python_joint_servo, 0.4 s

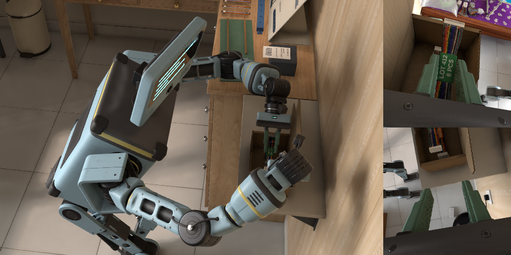R joints 132 35 -56 63 -69 112 -45, 565 -228 256, -1 53 -85, 100 0 -1, 40. L joints 116 26 -66 88 -70 69 -30, 544 -23 125, -2 -76 -65, -100 2 1, 23. Torso joints 373. Base. Camera 394 -1141 1417, -7 67 -74, 99 11 1
right.servo_j([2.309, 0.608, -0.981, 1.105, -1.204, 1.960, -0.784])
right.gripper.move(0.040)
left.servo_j([2.028, 0.445, -1.158, 1.536, -1.217, 1.196, -0.517])
left.gripper.move(0.023)
torso.move(0.373)
base.move(0.000, 0.000, 0.000)

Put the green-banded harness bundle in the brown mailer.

left.servo_j([2.015, 0.448, -1.161, 1.537, -1.224, 1.188, -0.526])
left.gripper.move(0.000)
